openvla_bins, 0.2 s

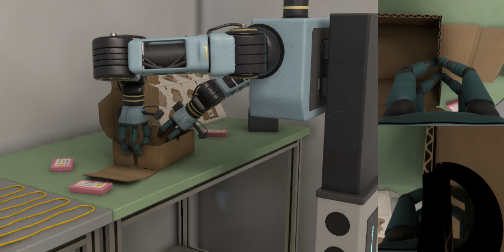R -78 38 1678, -66 61 44, -42 19 -89, 3, tips 19 -11 127, 19 8 127, -19 7 128, -19 -11 128. L -154 72 1467, -1 98 20, -42 18 -89, 0, tips 18 2 128, 19 -11 127, -19 -6 131, -19 6 130. Base. Camera 417, 0 -98 -20

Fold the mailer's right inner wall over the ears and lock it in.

128 129 128 128 128 128 0 128 124 130 128 133 131 128 133 133 128 123 132 128 128 128 128 128 128 0 128 131 129 128 123 130 128 120 136 128 136 136 128 128 128
